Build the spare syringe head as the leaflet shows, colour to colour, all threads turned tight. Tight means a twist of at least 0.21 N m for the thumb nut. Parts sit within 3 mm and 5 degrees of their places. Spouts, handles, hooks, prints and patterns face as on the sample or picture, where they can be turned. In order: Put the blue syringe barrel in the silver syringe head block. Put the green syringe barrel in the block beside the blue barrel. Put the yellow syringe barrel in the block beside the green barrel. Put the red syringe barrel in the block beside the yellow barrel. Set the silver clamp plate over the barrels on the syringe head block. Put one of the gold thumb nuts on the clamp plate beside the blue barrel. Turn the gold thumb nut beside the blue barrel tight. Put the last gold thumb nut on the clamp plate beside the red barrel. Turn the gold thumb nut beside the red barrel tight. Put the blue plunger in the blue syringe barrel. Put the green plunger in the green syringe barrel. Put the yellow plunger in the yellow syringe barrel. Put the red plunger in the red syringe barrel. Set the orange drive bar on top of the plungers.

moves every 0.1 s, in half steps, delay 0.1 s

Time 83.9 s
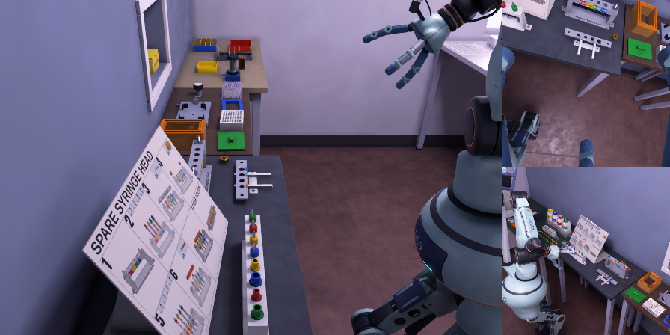C530 R582569501426567505518513598142t500418647i571541647m429541647e608492421

hold
B503498500
B510492500
B520483500
B529476500
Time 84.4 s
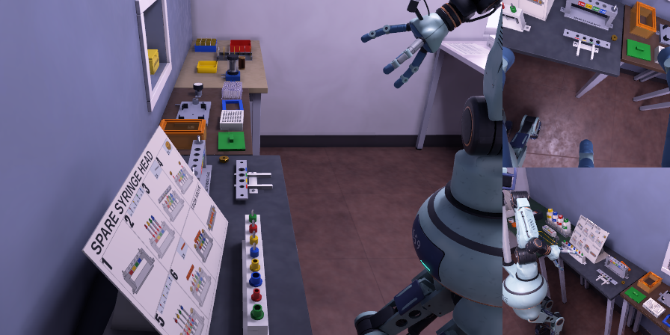C530 R580569503425566506518512598142t500418647i571541647m429541647e606492423

B535471500
B538469500
B537471500
B532474500
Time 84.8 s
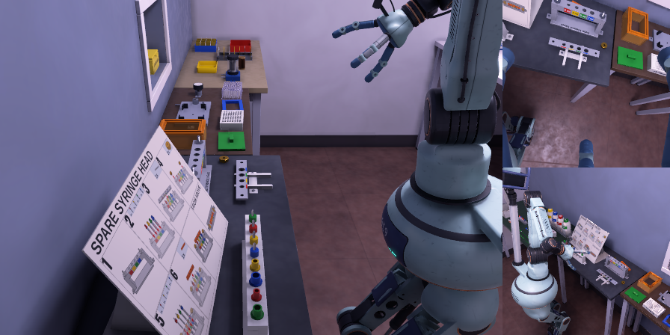C530 R563569515426566505518513598142t500418647i571541647m429541647e591492434

B525480500
B516487500
B506495500
hold
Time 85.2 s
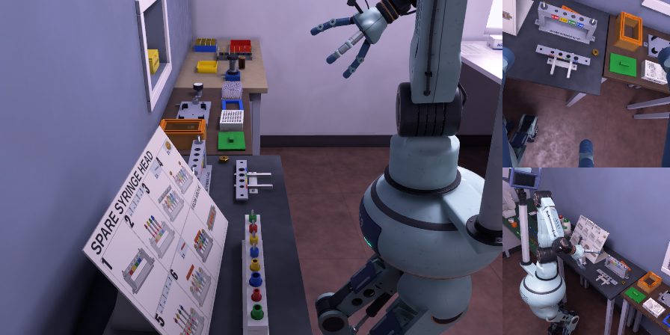C530 R552570523426567505518513597142t500418647i571541647m429541647e579492442

hold
hold
hold
hold
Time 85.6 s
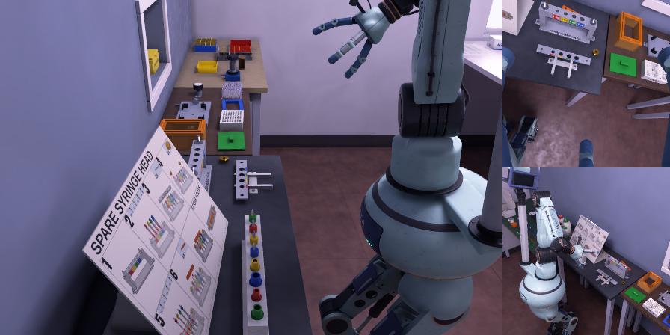C530 R554569522426567505518513598142t500418647i571541647m429541647e579492442

hold
hold
R489510493499490496500t500512500i490494500m510494500
R477524487498482488500
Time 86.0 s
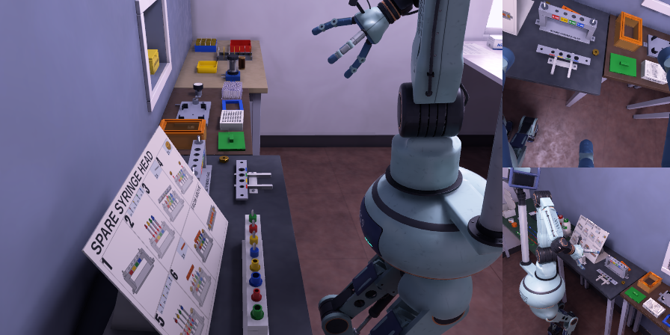C530 R553570522426567505518513598142t500419647i570541647m430541647e579492442

R472532481498476484500t500511499i491495499m509495499
R470536478499472483500t500507499i491495499m509495499
R471538477501470482500t500506500i490495500m510495500
R473540476503470482500t500505500i490494500m510494500
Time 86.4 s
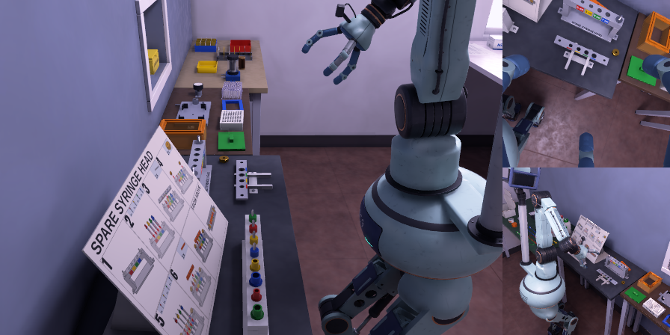C530 R547577517435575490500512599116t500433646i557533646m443533646e582491445

R474538477506470482500t500506500i489494500m511494500
R476538476508470481500t500507500i490494500m510494500
R478536479509472483500t500508500i490494500m510494500
R478534479512472483500t500508500i490494500m510494500
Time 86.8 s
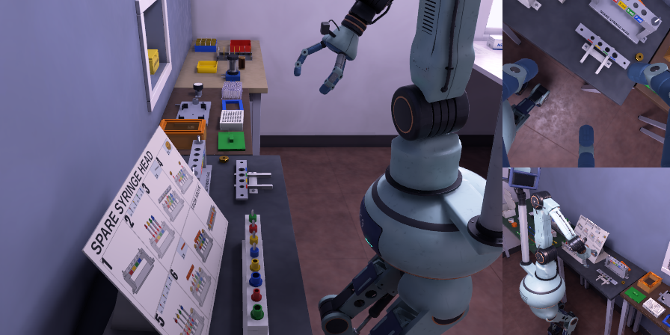C530 R542586512450584481479509597092t500441647i544526647m456526647e585490449

R478532482513470484500t500509500i490494500m510494500
R478530482514470486500t500509500i490494500m510494500
R478528482515472490500t500510500i490494500m510494500
R478526482515472490500t500512500i489494500m511494500
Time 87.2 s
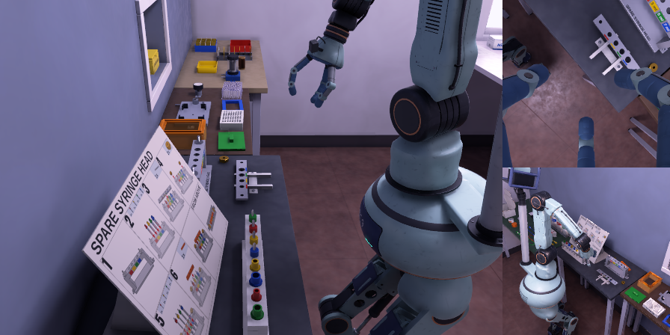C530 R537594508465591480458503591067t500452647i533519647m467519647e586489451

R476524483517470492500t500512500i489494500m511494500
R472524484518470493500t500512500i494497500m506497500
R471522482518470493500t500512500i495497500m505497500
R471518480517470496500t500512500i497498500m503498500
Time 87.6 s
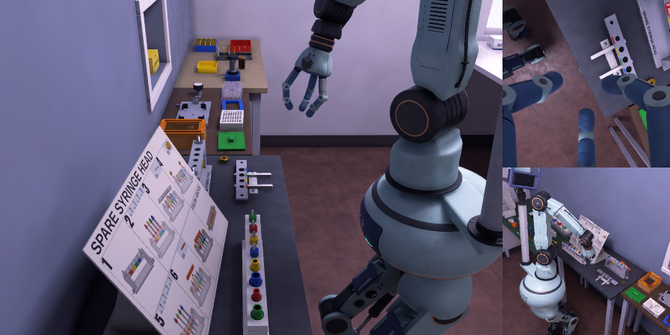C530 R531599504474596486439495579041t500467647i522513647m478513647e587489453

R468516479516470498500t500503499i494496498m506496498
R467514478517470499500t500512495i482489491m518489491
R464514475516470500500t500504499i495497498m505497498
R462512472514468502500t500512496i489494494m511494494
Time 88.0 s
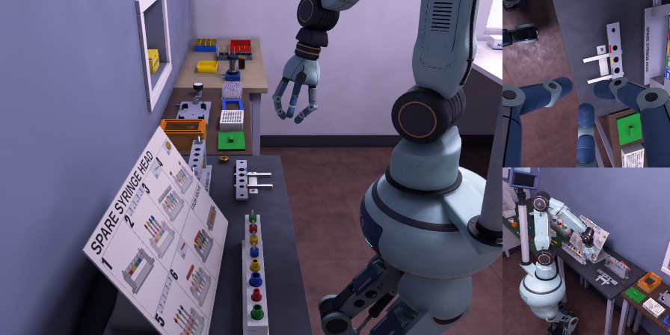C530 R524603500479598493422487561016t500479644i511506643m489506643e587489455

R461512470514468502500t500497503i510506505m490506505
R460510466512468503500
R460510460511468504500
R461510457511468504500
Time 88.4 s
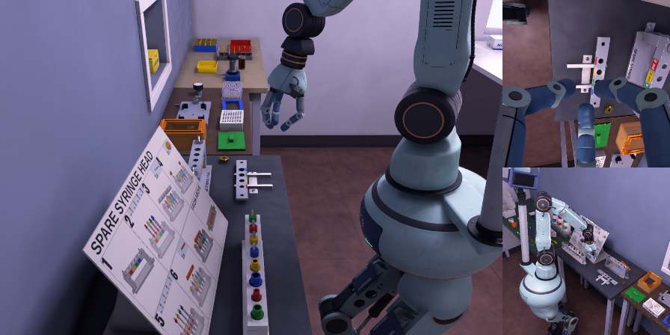C530 R515605492479598498410481538025t500479646i517510646m483510646e586489458

R458510451510466503500
R459508446508466504500
R460508440505466503500
R463510438505466503500
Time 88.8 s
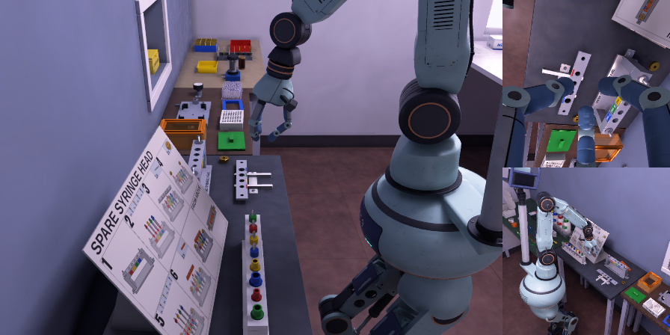C530 R506608481477597500403477512029t500477647i519511647m481511647e583489460

R465512431504464502500
R467512427503464500500
R470514421503464498500
R475514418503464498500
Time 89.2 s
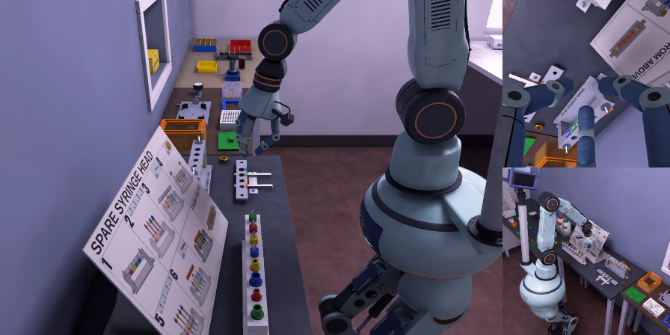C530 R498610465477597498404477485029t500477647i519511647m481511647e578490461

R480516414502466496500
R486518412501466494500
R491518412501466494500
R496520411501466494500
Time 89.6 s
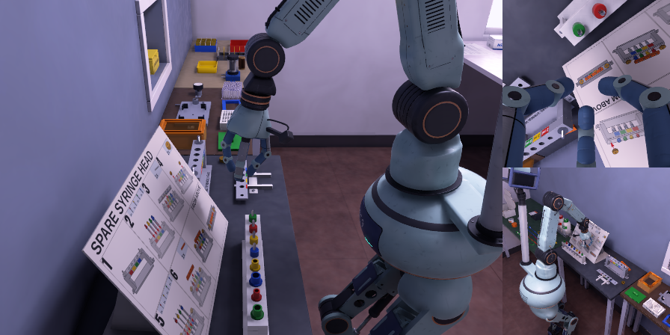C530 R494614446482598495410482460029t500477647i519511647m481511647e569492459

R500522408502466493500
R508522407503466490500
R512522409504466489500
R517524409505466491500
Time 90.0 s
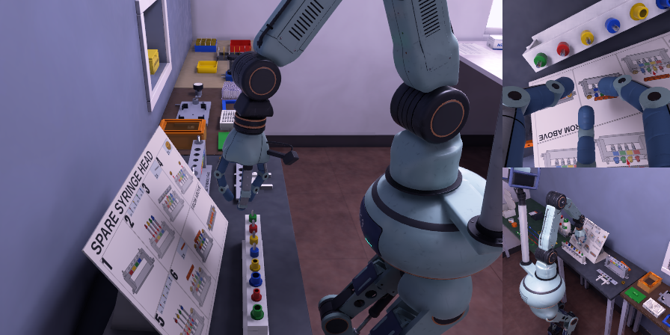C530 R495619426490599494423489438029t500477647i519511647m481511647e561495453

R522524408505466491500
R527522412505468491500
R528522419505470493500
R524518434505474496500
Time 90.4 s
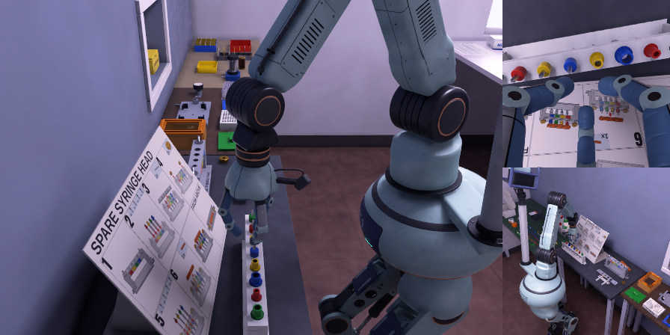C530 R500624406498600498440497420029t500477647i519511647m481511647e554500443

R522512447503480498500
R516508462500486497500
R508504481
R503502495500498500500
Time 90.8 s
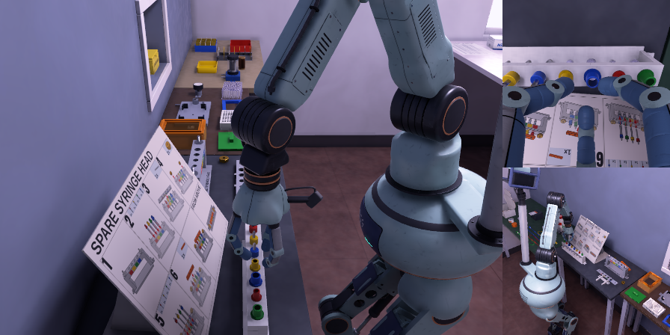C530 R505627395500600500452500412029t500477647i519511647m481511647e552503436

hold
hold
R491516495
R483534491
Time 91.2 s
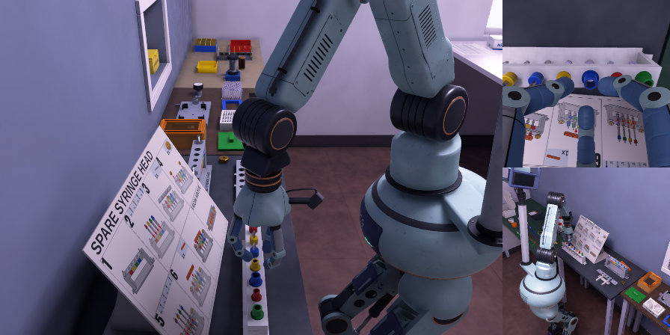C530 R505627395500600500452500412029t500477647i519511647m481511647e552503436

R487542493
R495538497
R500530500
R501522502
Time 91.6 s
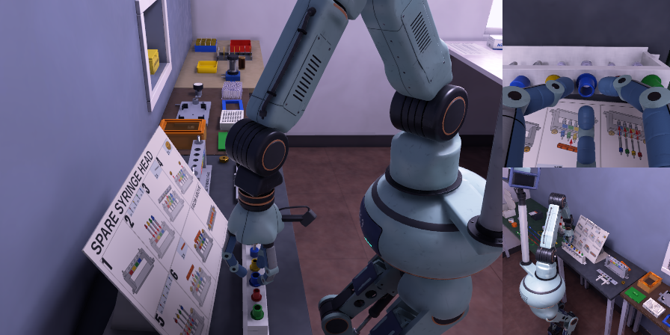C530 R502636394500600500452500412029t500477647i519511647m481511647e547507432

hold
R500502500
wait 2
Rt500505500i495497500m505497500
hold
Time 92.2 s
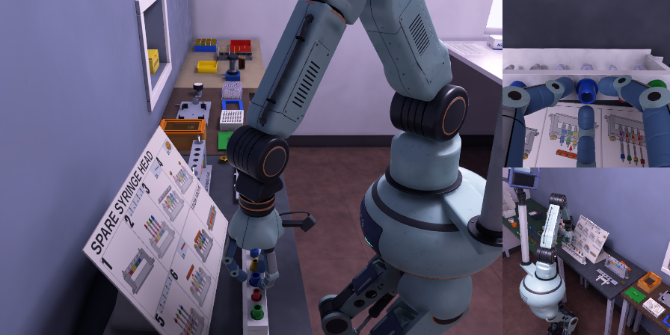C530 R503638394500600500452500412029t500477647i519511647m481511647e545509431

Rt500505500i495497500m505497500
Rt500505500i495497500m505497500
Rt500505500i495497500m505497500
Rt500505500i497498500m505497500
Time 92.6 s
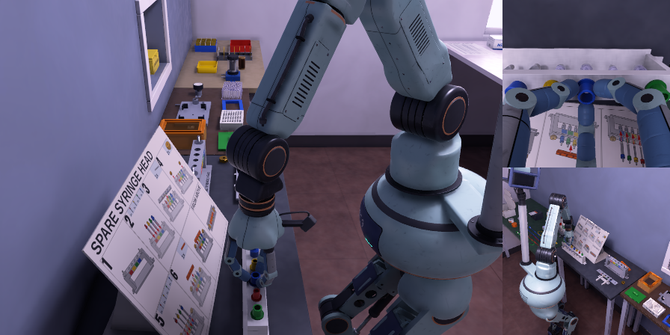C530 R503638394500600500452500412017t500483647i514508647m486508647e545509431

Rt500503498i496497497m504498497
Rt500506496i491495494m508495494
Rt500509495i487493492m512493492
hold
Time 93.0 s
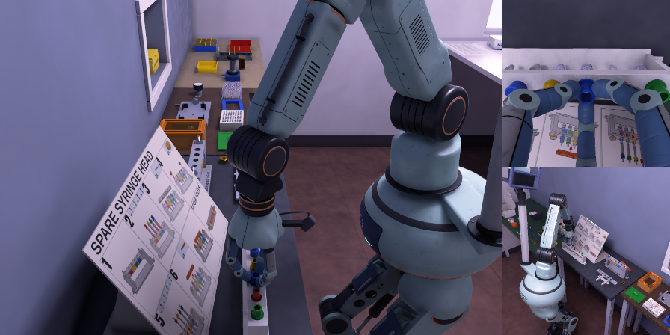C530 R503638394500600500452500412014t500485647i513507647m487507647e545509431

Ri489494494m511494494
hold
Rt500508496
hold
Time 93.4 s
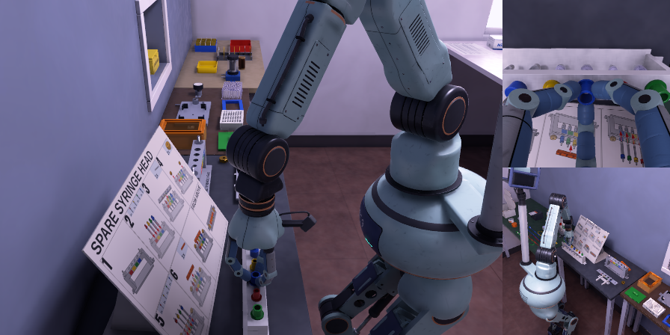C530 R503638394500600500452500412013t500485646i513507646m487507646e545509431

hold
R501492502498500501500
R503484500497500502500
R504472502
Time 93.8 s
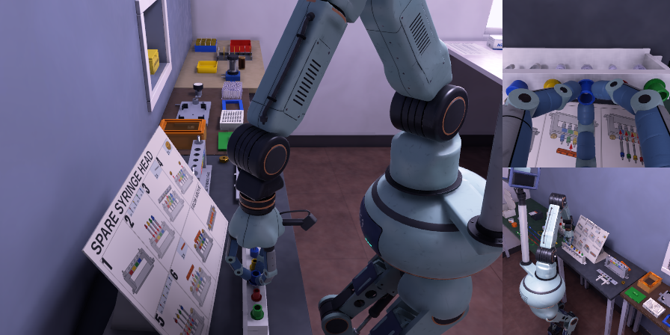C530 R503637394499600499452499412013t500485646i513507646m487507646e546508432

R505462503498500501500
R504446505
R504434505
R502430503
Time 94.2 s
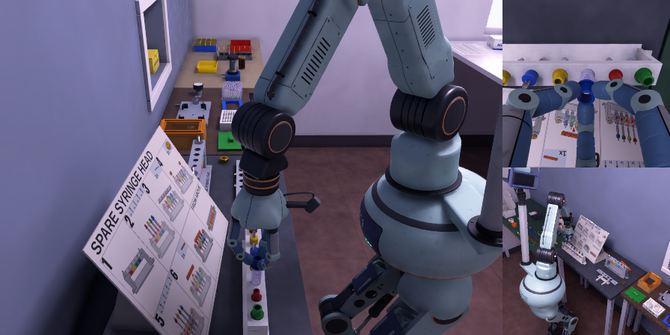C530 R503627395498600498452497412013t500485646i512508646m487507646e551503436

R504434505500500500500
R500446516497502505500
R495458532493502511500
R493476559491502515500i490492494m512495494
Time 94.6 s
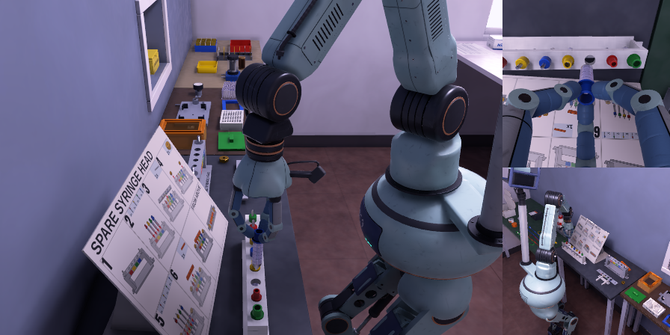C530 R503613397495600496452494413013t500486646i512508646m487507646e559498442

R491490579491504517500
R488498591492504522500
R486500598493504523500
R486502601497506522500
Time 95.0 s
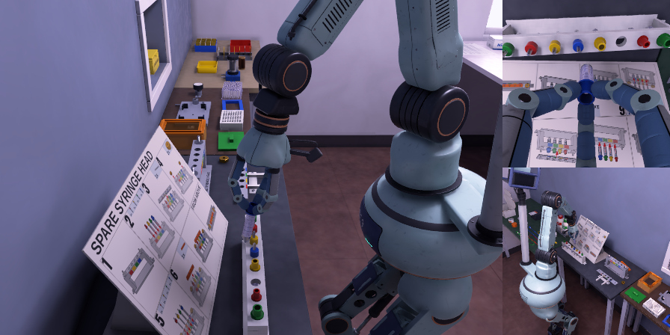C530 R501611415480597489452481415013t500485646i513507646m487507646e569493453

R485502599502506524500
R483502598505506522500
R481500597507506515500
R476500598509506508500
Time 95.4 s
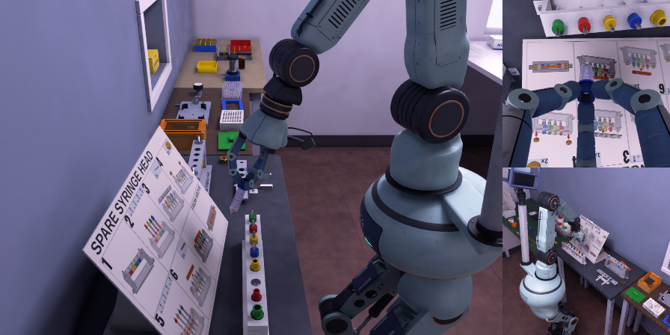C530 R497611437464593491452473417013t500485646i513507646m487507646e578490459

R470502601509508505500
R466502599510508503500
R466500599511506501500
R465500597511506501500
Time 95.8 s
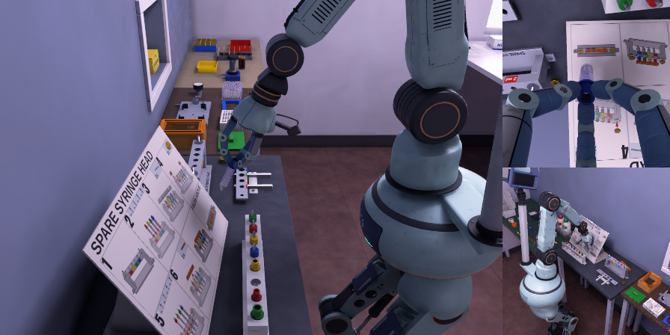C530 R491611459461592498448477418013t500485646i513507646m488507646e576490460

R462500597510508503500
R462502597510508503500
R461502595508506501500
R458502595507506497500
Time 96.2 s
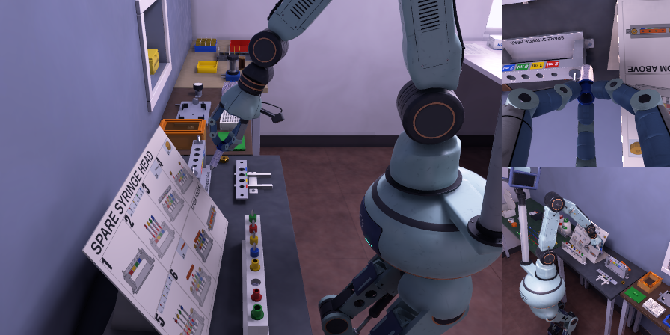C530 R483611480460591506445481419013t500485646i513507646m488507646e570492462

R455502597505506491500
R455500595501506482500
R454500593498506476500
R454500590497504474500
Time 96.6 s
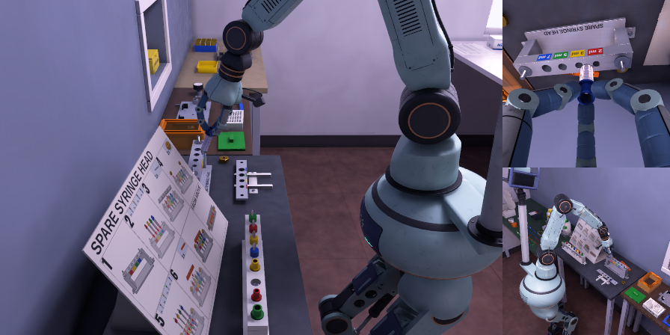C530 R474611501470595509440489421013t500485646i513507646m488507646e558496468

R457500583494504474500
R462500568492504473500
R471500554490504475500
R480500536491502479500
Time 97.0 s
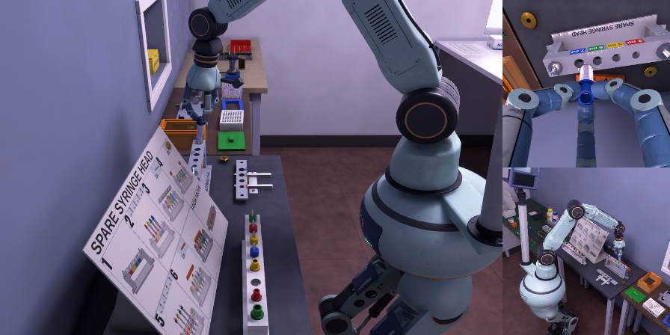C530 R466612518490599504436497423013t500485646i513507646m488507646e543507479

R488500520493502485500
R493500508497502493500
R498500501500500497500
hold
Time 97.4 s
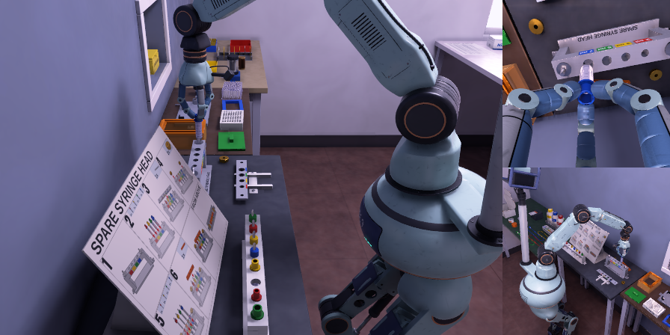C530 R464612522500600500435500424013t500485646i513507646m488507646e535514485

hold
R493508498
R488516494500500497500i490494495m511495495
R489520496
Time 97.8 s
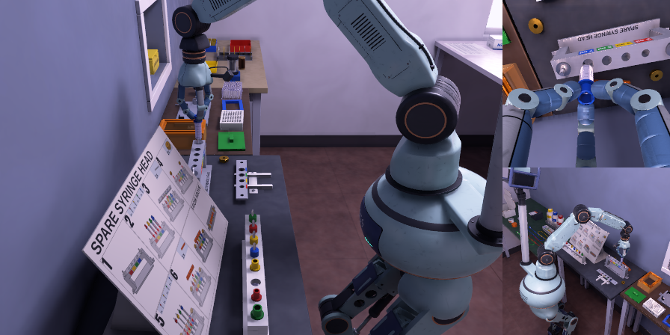C530 R463613522500600500435500424013t500485646i513507646m488507646e535515485

R496524498
R500528500
R500534500
R500540500
